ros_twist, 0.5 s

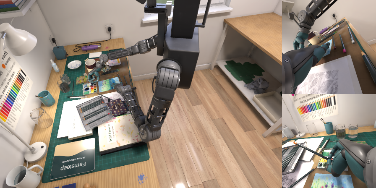R 633 6 806, -26 66 -71, 94 35 -1, 0, tips 18 37 105, 19 54 108, 6 45 62, -10 43 56. L 425 -4 726, 19 -18 -97, -71 66 -26, 21, tips 55 -104 75, 23 -133 108, 4 -146 109, -15 -135 107. Base. Camera 23 804 1678, 18 -64 -75, -98 -22 -5

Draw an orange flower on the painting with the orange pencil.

right_twist: {linear: {x: -0.083, y: -0.023, z: -0.024}, angular: {x: 0.02, y: 0.00, z: 0.02}}
right_gripper: {position: 0.000}
right_thumb: {thumb_x: 0.000, thumb_y: 0.000, thumb_z: 0.000}
right_index: {index_x: 0.000, index_y: 0.000, index_z: 0.000}
right_middle: {middle_x: 0.000, middle_y: 0.000, middle_z: 0.000}
right_ring: {ring_x: 0.000, ring_y: 0.000, ring_z: 0.000}
left_twist: {linear: {x: 0.000, y: 0.000, z: 0.000}, angular: {x: 0.00, y: 0.00, z: 0.00}}
left_gripper: {position: 0.005}
left_thumb: {thumb_x: 0.000, thumb_y: 0.000, thumb_z: 0.000}
left_index: {index_x: 0.000, index_y: 0.000, index_z: 0.000}
left_middle: {middle_x: 0.000, middle_y: 0.000, middle_z: 0.000}
left_ring: {ring_x: 0.000, ring_y: 0.000, ring_z: 0.000}
cmd_vel: {linear: {x: 0.000, y: 0.000}, angular: {z: 0.000}}
